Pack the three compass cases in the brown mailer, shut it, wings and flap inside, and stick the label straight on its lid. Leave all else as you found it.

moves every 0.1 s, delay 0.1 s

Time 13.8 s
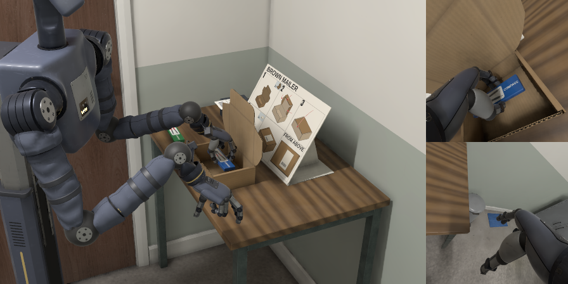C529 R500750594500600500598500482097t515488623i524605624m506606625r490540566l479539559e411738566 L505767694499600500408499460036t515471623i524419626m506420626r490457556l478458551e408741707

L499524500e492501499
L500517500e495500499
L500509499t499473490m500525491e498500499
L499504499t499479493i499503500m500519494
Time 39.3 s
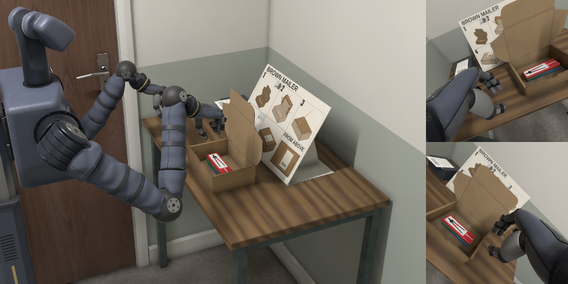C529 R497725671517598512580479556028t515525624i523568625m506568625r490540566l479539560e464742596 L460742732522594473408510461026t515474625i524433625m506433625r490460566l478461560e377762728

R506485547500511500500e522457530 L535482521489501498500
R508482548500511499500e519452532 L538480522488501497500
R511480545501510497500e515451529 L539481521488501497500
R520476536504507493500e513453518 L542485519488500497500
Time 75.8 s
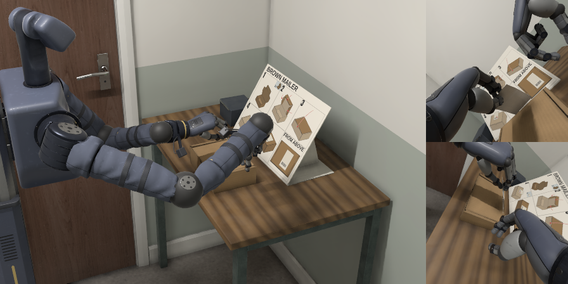C529 R524747656500600500487500599020t515530624i523564625m506564626r490540566l479539560e479716576 L506740691562565543430571494000t516459623i523443625m507448625r490458561l478460555e402756718

R496504524 L498512499502504501500
R495505536e502497525 L493514497
R494506544500501499500 L489514496500501500500
R492507547 L488515496e489505502
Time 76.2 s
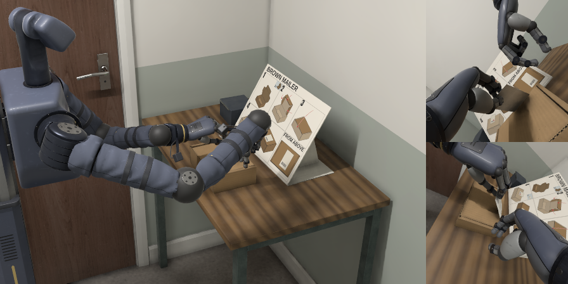C529 R523748666499600500487500599020t515530624i523564625m506564626r490540566l479539560e479716584 L506745691564565542429570501000t516459623i523443625m507448625r490458561l478460555e399757721

R492507548 L489515496
R493507548 L491517496
R493509545 L493518497
R493516531 L494519498
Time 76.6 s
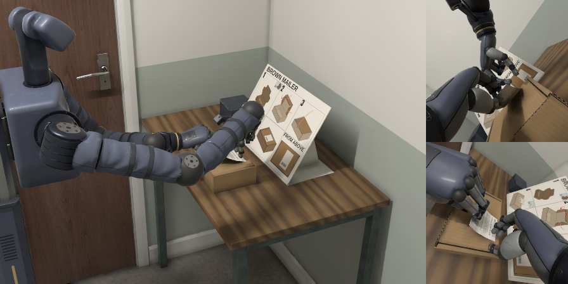C529 R520751687500600500488500599020t515530624i523564625m506564626r490540566l479539560e479714602 L501752689564565541429570501000t516459623i523443625m507448625r490458561l478460555e394759721

R494523516 L496517498
R497522505 L498510498
R499516500 L500503499
R500508499
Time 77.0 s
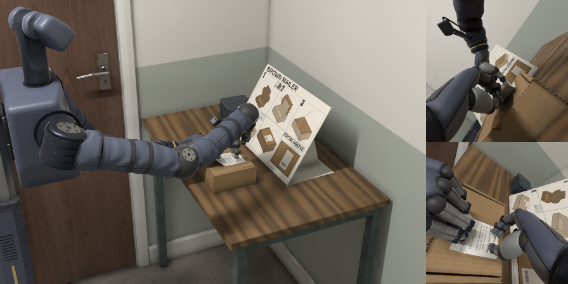C529 R518760696500600500488500599020t515530624i523564625m506564626r490540566l479539560e476717610 L499759688564565541429570501000t515459623i523443625m507448625r490458561l478460555e390761720

R499504499
R497500498m500501500 L501499500t500499500
R493496496 Lt500501500i500499500m500499500
R489496494 L501498500t500502500i500497500m500497500
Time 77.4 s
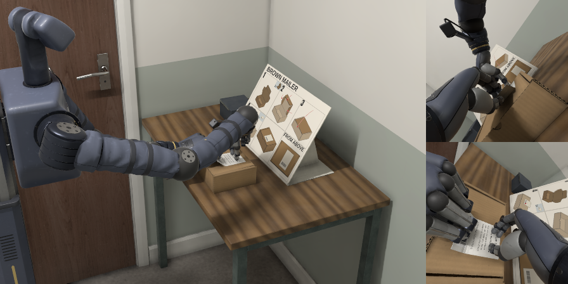C529 R517761696500600500488500599020t515529624i523564625m506564625r490540566l479539560e476718610 L499759688564565541429570501000t515459624i523443625m507448625r490458561l478460555e390761720

R486499494 L500497499t500504500i500496500m500496500
R490504496 L500497499t500504500i500495500m500495500
R496507498e500503496 L501498500t500506500i500497500m500493500r500500502l500500502
R500506499e501499498 Lt500507500m500494500l500501503
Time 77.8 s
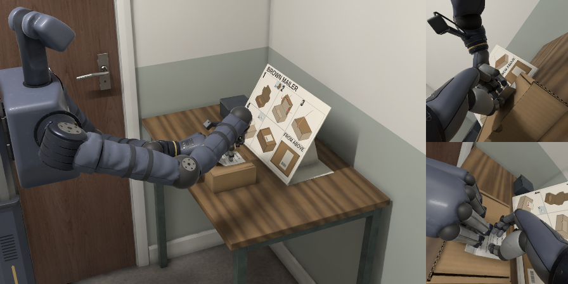C529 R512761694500600500488500599021t515529624i523564625m506565625r490540566l479539560e476721604 L499758688564565541429570501009t515465624i523438625m507443625r490458561l478460555e391761720

L500498500t499506500i500499500m500495500
L495498499t498505500r500500502l501501502
R500504500t499500500 L490498498
L488498498l500500501e495501503
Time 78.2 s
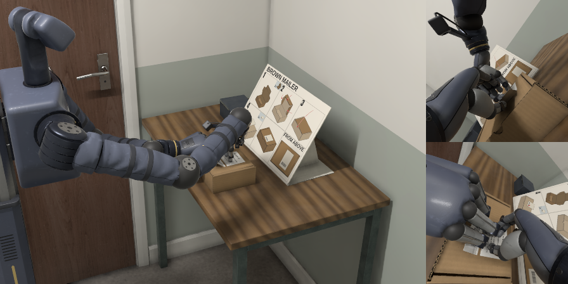C529 R512761694500600500488500599020t517530624i523564625m506564625r490540566l479539560e476720604 L499758688564565541429570501021t516473624i523437625m507437625r490458563l479461558e390761720

R501504499 L487498497t498500500r500501501l500500501e495501503
Rt496499500 L487498497t498499500
Rm500501501 L488498497t498498500r500501501
L492497498t497497499r500501501
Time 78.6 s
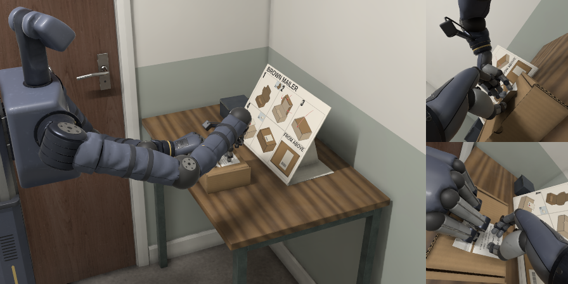C529 R512761694500600500487500599019t517530624i523564625m506564625r490540566l479539560e476720604 L494758687564565541429570501022t516473625i523437625m507437625r490459565l479461559e388762722

Rt496498501i501500501 L496498498
Rt496498501 Lt497497499
Rm500502501 Lt501499500
hold
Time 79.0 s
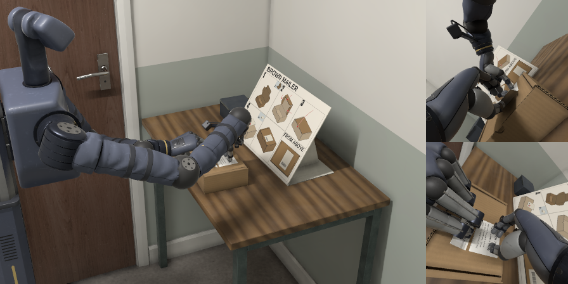C529 R512761694500600501488499599019t515530624i524564626m506564625r490540566l479539560e476720604 L492757687564564541429570501019t513470624i523437625m507437625r490460566l479461560e386762722

Rt497497500i500501500m500501501
L501501501
Rt497497500
hold
Rm500502501 L501501500
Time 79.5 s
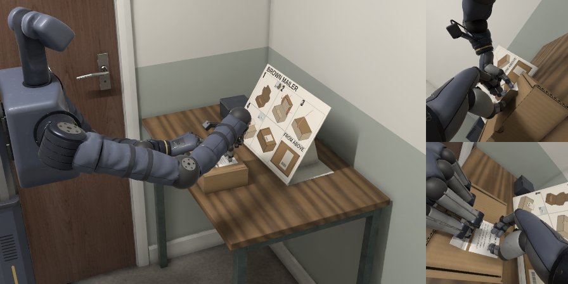C529 R512761694500600501488499599020t514529624i524564626m506564625r490540566l479539560e476720604 L492757687564565541429570501018t514470624i523437625m507437625r490460566l479461560e386762722

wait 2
R502498499i500501499
R500492499t499498500
R494490500500502500500t501500500 L501500500
R486493499500504500500t502501500m500499499
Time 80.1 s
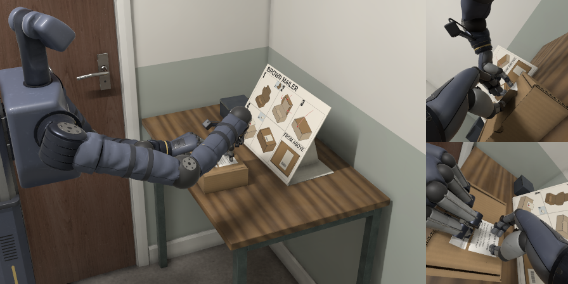C529 R512759694500600500488500599023t513528624i524565625m506565626r490540566l479539560e477719603 L493757687564565541429570501018t514470624i523437625m507437625r490460566l479461560e386762722

R483499497i500499501
R485503495t501501500
R490506496t501501500
R496508498
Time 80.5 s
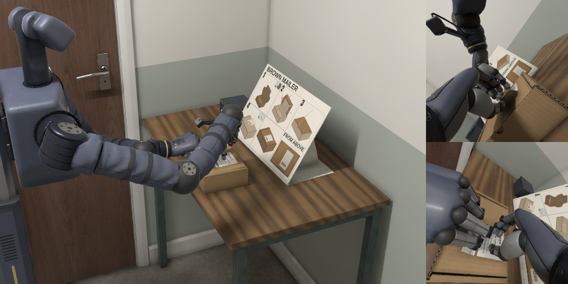C529 R506758693500600500491500600021t514529624i524564626m506564625r490540566l479539560e476722599 L493757687564565541429570501018t514470624i523437625m507437625r490460566l479461560e387762722

R499508500
R500507501
hold
Ri500501500 L499500500
